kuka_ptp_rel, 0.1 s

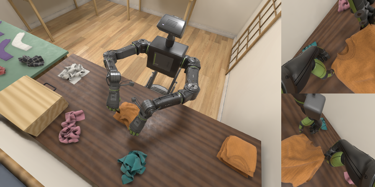R joints 94 26 -73 74 74 -75 23, 623 -91 142, 0 0 -100, 91 42 0, 0, tips 15 41 124, 22 51 126, 5 42 123, -13 47 121, -27 49 109. L joints 100 14 -96 54 89 -68 26, 650 68 83, -17 4 -99, -95 28 17, 42, tips 15 -18 124, 22 -75 126, 4 -75 126, -12 -75 122, -28 -77 109. Torso joints 244. Base. Camera 898 191 886, -51 -23 -83, -48 88 5

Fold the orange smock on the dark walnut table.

R: PTP_REL {A1 0.05, A2 -0.14, A3 0.02, A4 -0.22, A5 0.02, A6 -0.01, A7 -0.08}
R: GRIP(0.2)
L: PTP_REL {A1 0.02, A2 -0.10, A3 0.02, A4 -0.16, A5 0.02, A6 -0.04, A7 -0.06}
L: GRIP(40.5)
